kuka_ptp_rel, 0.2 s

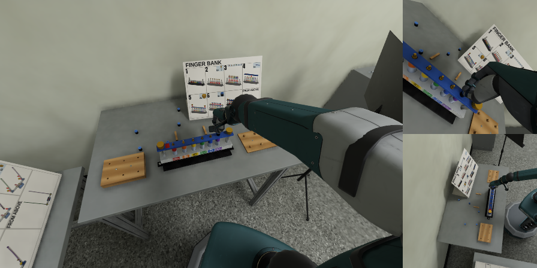R joints -37 -2 122 23 0, 421 295 954, 0 1 -100, 80 60 1, 0, tips 14 43 122, 23 50 124, 6 56 125. Torso joints 481. Base. Head 22 50. Camera 9 201 1428, 59 24 -77, 38 -93 0

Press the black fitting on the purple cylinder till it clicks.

PTP_REL {A1 -0.04, A2 0.41, A3 0.27, A4 -0.64, A5 0.03}
SET_thumb({thumb_x -0.1, thumb_y 2.6, thumb_z -1.6})
SET_index({index_x -0.2, index_y -1.1, index_z -0.6})
SET_middle({middle_x -0.2, middle_y -1.3, middle_z -0.5})
